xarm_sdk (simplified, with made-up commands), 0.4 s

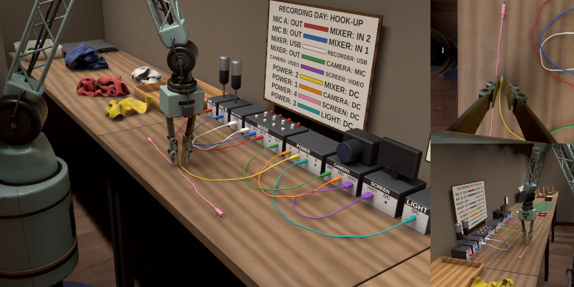R 495 -54 33, -2 11 -99, 100 9 -1, 23. Base. Camera 106 -1404 686, 33 86 -40, 94 -35 1
arm.set_servo_cartesian([495.1, -53.6, 32.7, -179.7, -6.1, 95.0])
arm.set_gripper_position(110)
base.move(0.0, 0.0, 0.0)

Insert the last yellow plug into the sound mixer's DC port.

arm.set_servo_cartesian([494.9, -53.8, 30.9, -179.8, -6.1, 95.0])
